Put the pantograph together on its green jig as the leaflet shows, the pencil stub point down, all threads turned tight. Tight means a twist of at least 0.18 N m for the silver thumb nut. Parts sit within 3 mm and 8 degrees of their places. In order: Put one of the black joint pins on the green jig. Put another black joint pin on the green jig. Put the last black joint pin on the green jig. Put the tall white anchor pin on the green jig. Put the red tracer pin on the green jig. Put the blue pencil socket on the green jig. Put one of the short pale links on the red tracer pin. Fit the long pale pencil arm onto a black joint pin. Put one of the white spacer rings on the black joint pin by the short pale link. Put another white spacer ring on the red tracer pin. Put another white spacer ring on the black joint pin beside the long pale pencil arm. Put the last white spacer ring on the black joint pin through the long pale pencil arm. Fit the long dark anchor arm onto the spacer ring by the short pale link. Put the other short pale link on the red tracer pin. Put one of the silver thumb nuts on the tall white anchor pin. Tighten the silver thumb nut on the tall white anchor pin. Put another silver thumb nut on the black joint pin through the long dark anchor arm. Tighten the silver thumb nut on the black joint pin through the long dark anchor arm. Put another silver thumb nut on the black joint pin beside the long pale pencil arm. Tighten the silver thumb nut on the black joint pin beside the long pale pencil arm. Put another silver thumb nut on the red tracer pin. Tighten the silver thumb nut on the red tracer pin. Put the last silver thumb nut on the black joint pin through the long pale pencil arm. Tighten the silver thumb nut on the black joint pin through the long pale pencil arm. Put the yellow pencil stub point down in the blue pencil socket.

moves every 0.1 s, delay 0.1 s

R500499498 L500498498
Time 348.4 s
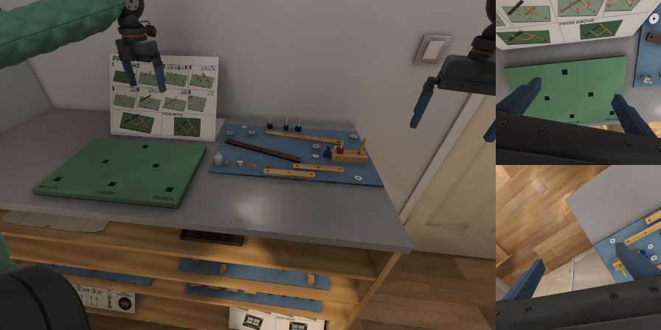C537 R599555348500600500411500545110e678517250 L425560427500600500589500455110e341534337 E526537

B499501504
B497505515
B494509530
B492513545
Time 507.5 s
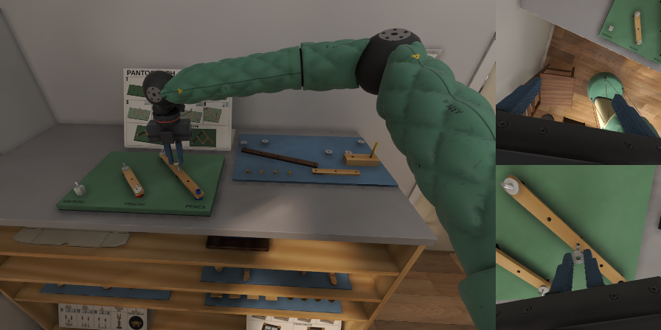C535 R448598395500600500600500508018e571521367 L354497335500600500599500511110e318500228 E494534

R501503501e492503501
R501503499e492502501
R501503499e493505502
R501504499
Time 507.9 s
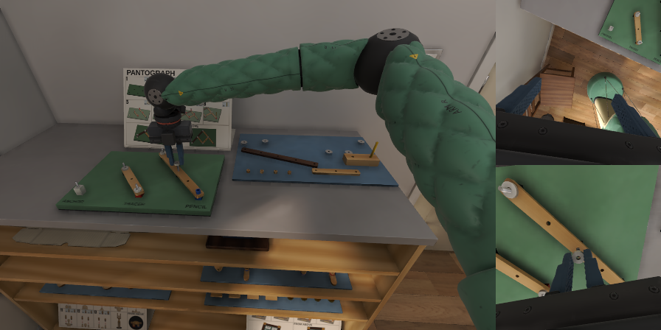C535 R448600396500600500600500508018e570521367 L354497334500600500599500511110e318500228 E494534

R501505499
R501504499
R501504499
R501504499
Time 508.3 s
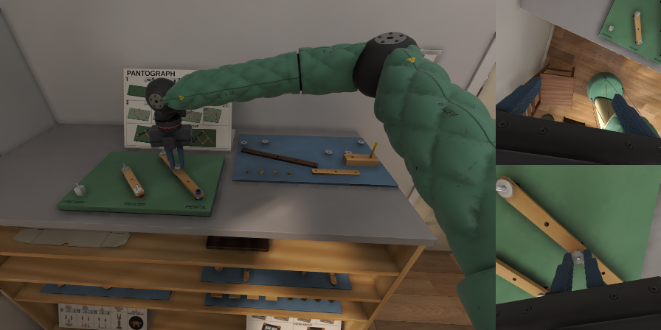C535 R448602396500600500600500508018e570523367 L354498335500600500599500511110e318500228 E494534

R501504499
R501504499
R501504499
R501504499
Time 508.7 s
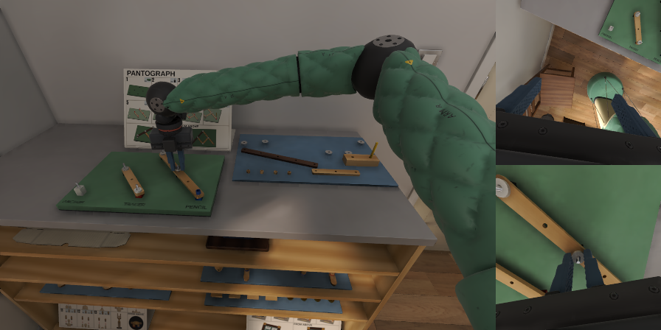C535 R448604397500600500600500508018e570524368 L354497334500600500599500511110e318500228 E494534

R501502499
R501501499
hold
hold
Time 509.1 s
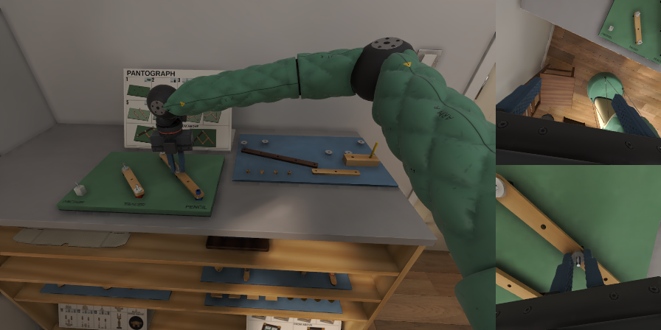C535 R448606397500600500600500508018e570525368 L354497334500600500599500511110e318500228 E494534

R501499499500500500519
hold
hold
hold
hold
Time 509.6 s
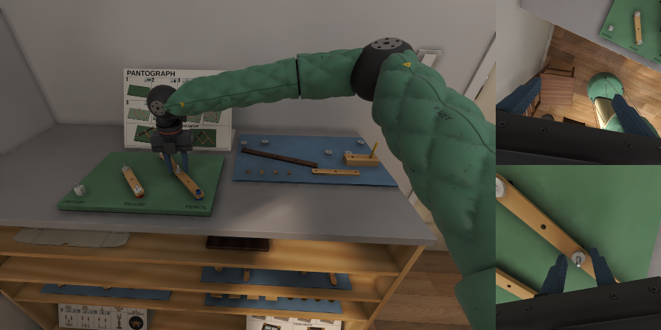C535 R448606397500600500600500508037e569525368 L354497335500600500599500511110e318500228 E494534

hold
R501494499
R502488499
R503480500500499500500
R506475501500498500500
R515473505500495500500
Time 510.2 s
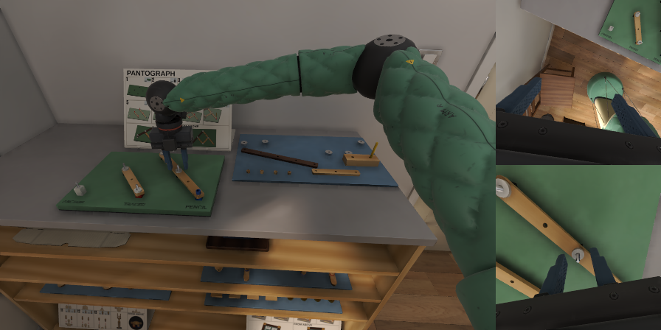C535 R448602397500600500600500509037e570523367 L354497334500600500599500511110e318500228 E494534

R525476508500491500500
R536484512500486500500
R544492515500483500500
R550497518500482500500
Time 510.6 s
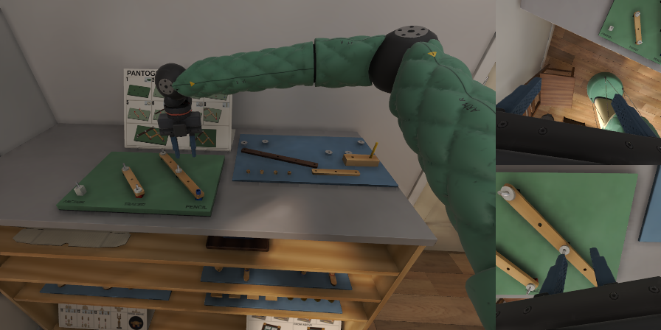C535 R457593400500600500598500521037e579520366 L354497334500600500599500511110e318500228 E494534

R549499517500481500500e535508495
R550499517500481500500
R550498517500481500500
R552498518500480500500
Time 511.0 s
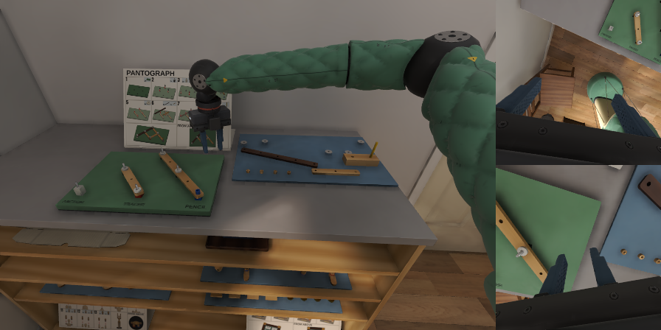C535 R480593408500600500587500549037e600523362 L354497334500600500599500511110e318500228 E494534

R551499518500481500500
R550499518500481500500
R551499518500481500500e528508491
R550498517500481500500
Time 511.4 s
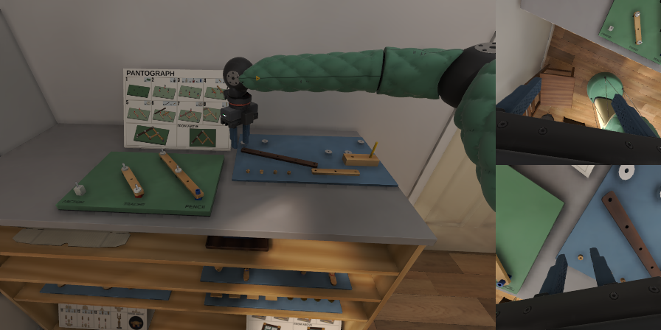C535 R498593415499600500572501569037e612526358 L354497334500600500599500511110e318500228 E494534

R550498517500481500500
R548501516500481500500
R543505515500483500500
R534512512500487499500
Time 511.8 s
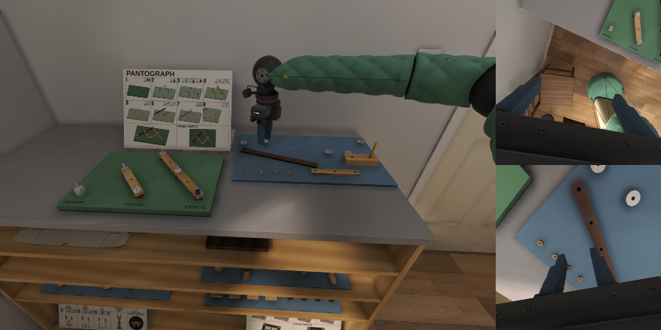C535 R520593423499600500548501588037e627531352 L354497334500600500599500511110e317500228 E494534

R524518508500492499500e505510499
R513521504501495500500
R506521501
R502517499
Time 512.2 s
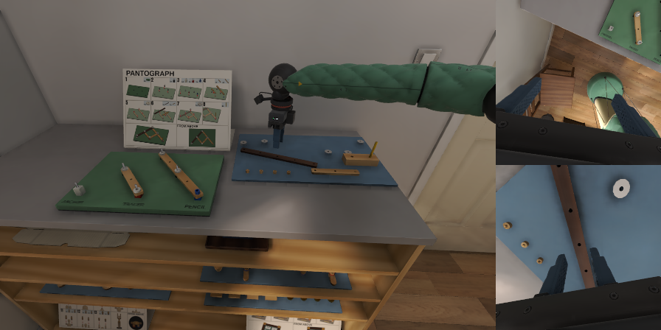C535 R528600426500600500538500593037e630533351 L353497335500600500599500511110e317500228 E494534

R501511499
R501504499
hold
R501499499
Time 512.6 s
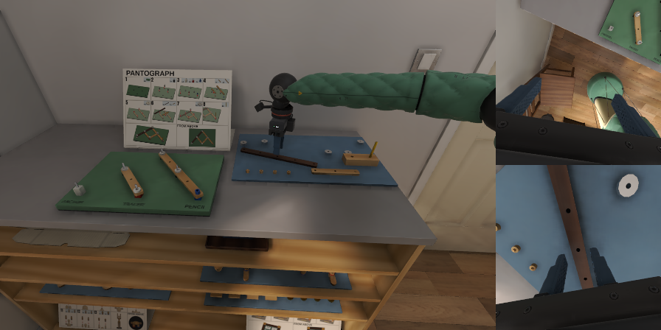C535 R529606426500600500537500593037e630536351 L353497334500600500599500511110e317500228 E494534

hold
hold
R501502499
R501506499
R501511499
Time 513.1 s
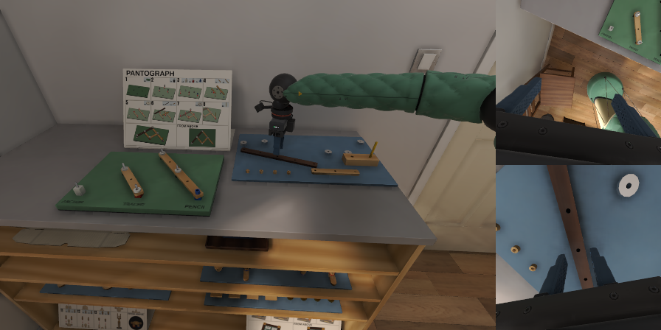C535 R529607426500600500538500593037e630536351 L353497334500600500599500511110e317500228 E494534

R500514499
R500513499
R501508499
R501503499
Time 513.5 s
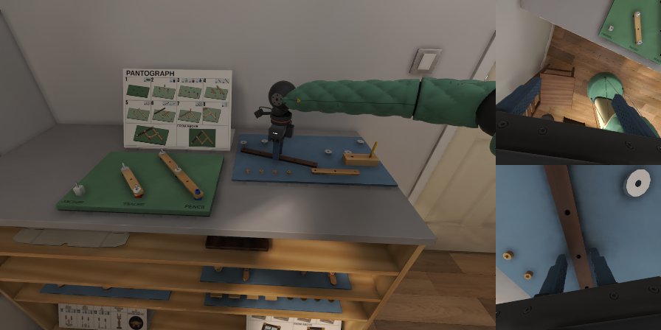C535 R529612426500600500538500593037e630539352 L353497335500600500599500511110e317500228 E494534

R501500499
hold
hold
R501498499500500500463
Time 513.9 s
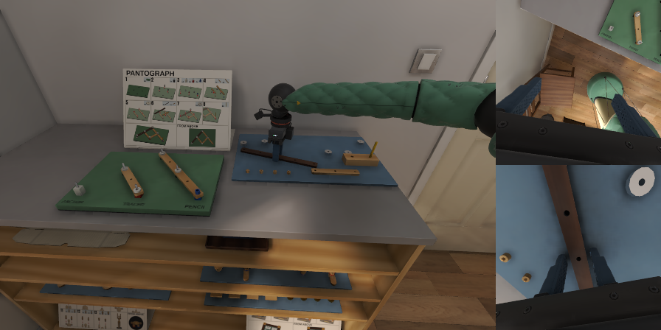C535 R529613426500600500538500593037e630539352 L353497334500600500599500511110e317500228 E494534

hold
hold
hold
R501499499
hold
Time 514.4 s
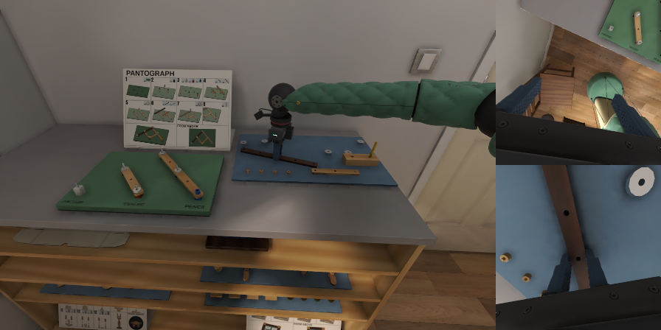C535 R529613426500600500538500593023e630539352 L353497334500600500599500511110e317500228 E494534

hold
R501494499
R501488499
R501478499
R499471499e493488502
R494467498500498500500
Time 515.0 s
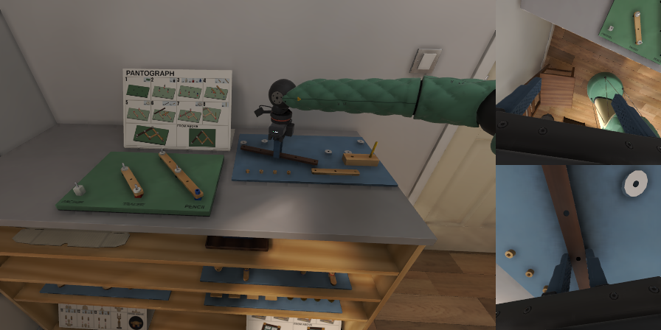C535 R529608426500600500538500593023e630537351 L353497334500600500599500511110e317500228 E494534

R486468496500496500500
R475475493500493500500
R464484491500490500500
R454492489500487500500e464497518
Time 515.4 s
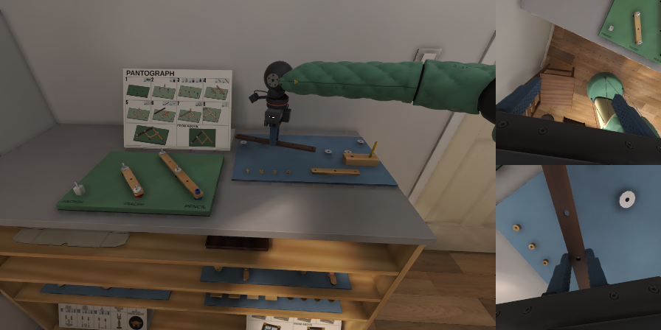C535 R521596425500600500531500595023e624531354 L353497335500600500599500511110e317500228 E494534

R448496487500485500500e459498519
R446498486500485500500e456499519
R446499486500485501500
R446498486500485501500
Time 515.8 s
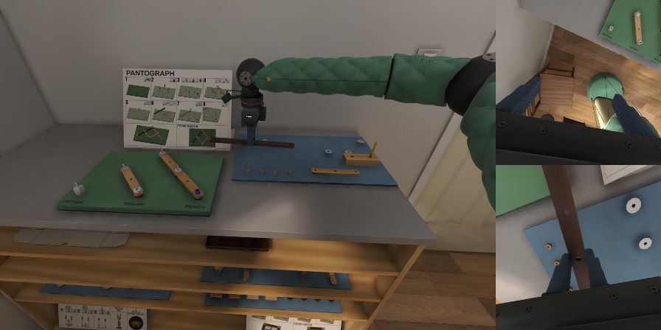C535 R502595420500600500513500599023e613529359 L353497335500600500599500511110e317500228 E494534

R446499486500485500500
R445498486500485500500
R446499487500485501500e449503513
R445499486500484501500
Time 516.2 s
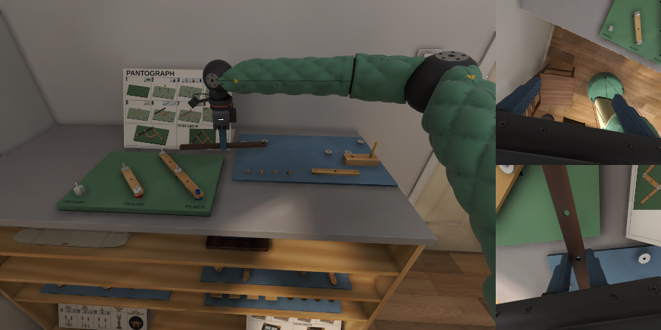C535 R479595415501600500492500600023e595530365 L354497334500600500599500511110e318500228 E494534

R446498486501484500500
R446498486501485500500
R447498487500485501500
R446498487500485501500
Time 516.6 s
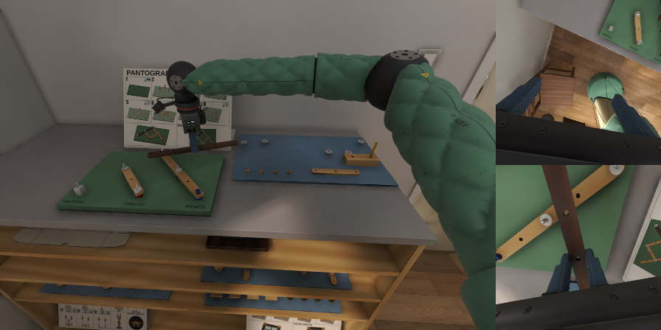C535 R454595410501600500467500594023e571531369 L354497334500600500599500511110e318500228 E494534

R447498487500485500500
R445499485500485500500
R447499486501485501500e443505497
R447499487501485501500
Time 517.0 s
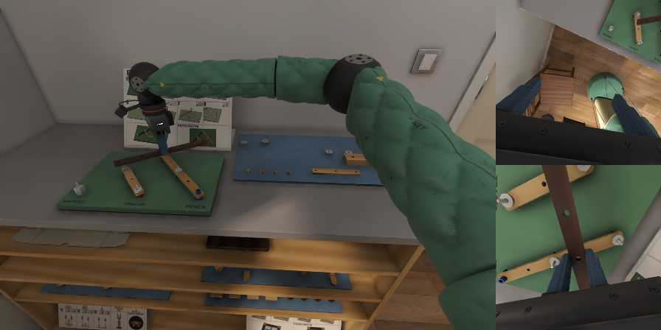C535 R433595405501600499449501586023e555532369 L354497334500600500599500511110e318500228 E494534

R450498487500486501500
R457501488500488500500
R467502491501491500500
R479502494501494501500
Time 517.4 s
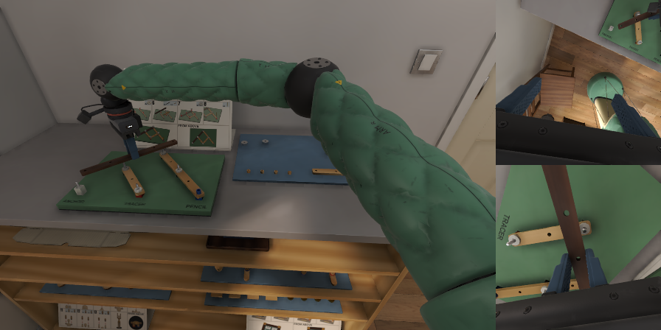C535 R413595400501600499433501574023e535533367 L355497334500600500599500511110e319499228 E494534

R489502497500496501500
hold
R500499498
hold
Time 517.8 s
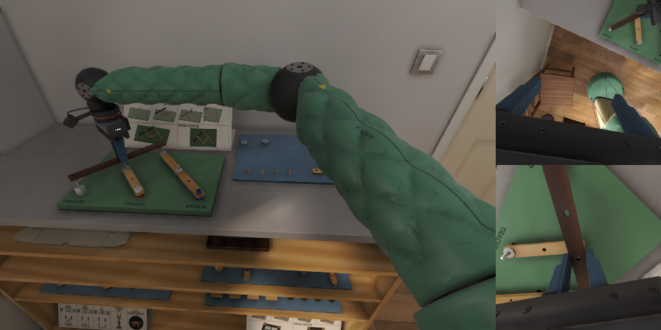C535 R406597399500600499428501570023e529535366 L355497334500600500599500511110e319499228 E494534

hold
R501499499
R501500499
R501501500
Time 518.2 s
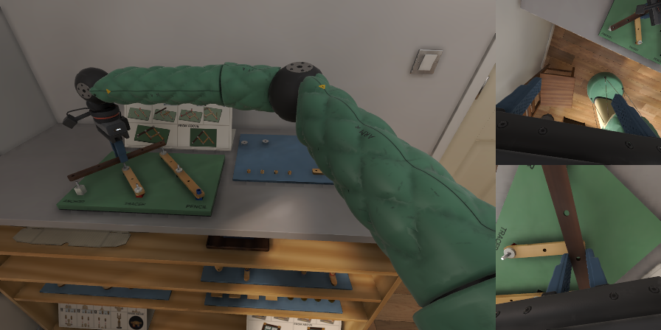C535 R406597399500600499428500570023e529535366 L355497334500600500599500511110e319499228 E494534

R501502500
R502504499
R502505499
R501504499
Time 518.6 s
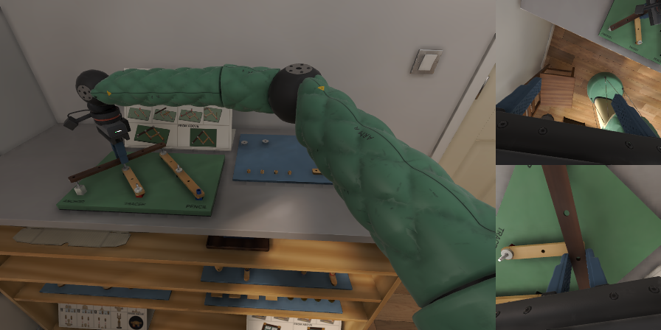C535 R406599399500600499428500570023e529536366 L355497334500600500599500511110e319499228 E494534

R501504499
R501504499
R501504499
R501504499
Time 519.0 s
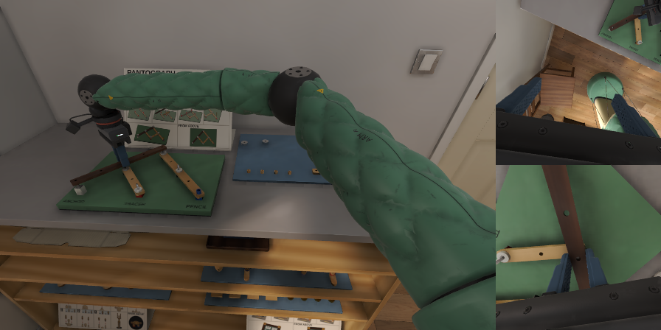C535 R406601399500600499428501570023e529537366 L355497334500600500599500511110e319499228 E494534

R501504499
R502504499
R501503499
R501502499
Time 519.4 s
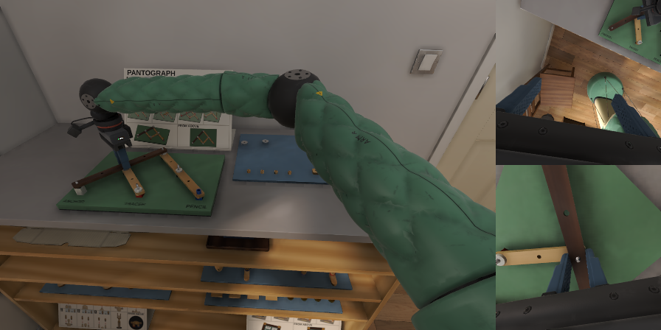C535 R406604399500600499428501570023e529539366 L355497334500600500599500511110e319499228 E494534

hold
hold
hold
R501499499500500500514
hold
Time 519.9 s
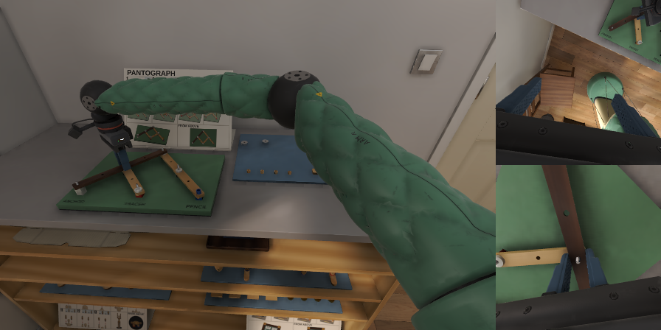C535 R406604399500600500428500570023e529539367 L355497334500600500599500511110e319499228 E494534

hold
hold
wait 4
R502498499
hold
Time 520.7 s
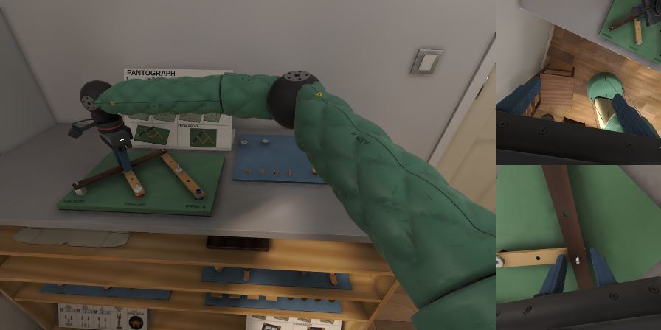C535 R406604399500600499428500570037e529539366 L355497334500600500599500511110e319499228 E494534

hold
hold
R501494499
R502488499
R506480499
